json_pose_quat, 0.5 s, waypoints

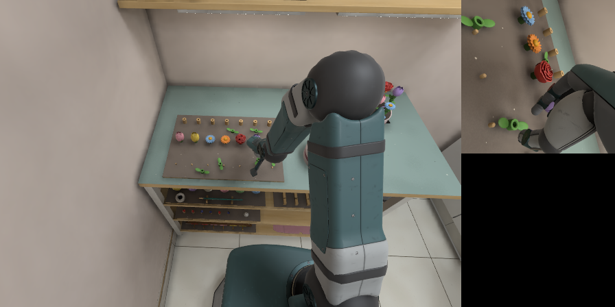R 525 143 57, 20 -24 -95, 77 64 1, 14, tips 15 26 124, 15 67 126, 6 44 74. Camera 10 183 790, 57 8 -82, 14 -99 0
{"arm": {"position": [0.525, 0.143, 0.057], "rotation": [0.143, 0.421, 0.894, -0.065], "gripper": 0.014, "thumb": [0.015, 0.026, 0.124], "index": [0.015, 0.067, 0.126], "middle": [0.006, 0.044, 0.074]}}

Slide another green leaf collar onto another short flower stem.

{"arm": {"position": [0.527, 0.142, 0.023], "rotation": [0.142, 0.421, 0.893, -0.066]}}
